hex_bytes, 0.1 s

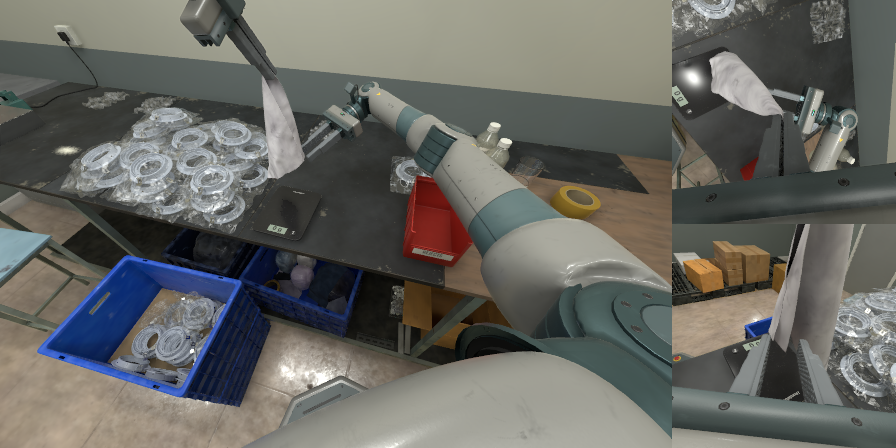R -86 413 622, -75 39 -54, -58 0 81, 36. L -148 187 593, 36 85 39, 38 -51 77, 2. Camera 1507, 0 77 64, 100 0 0

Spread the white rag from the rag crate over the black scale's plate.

7FF80582081C8067FEB827FF800800800800800FFF
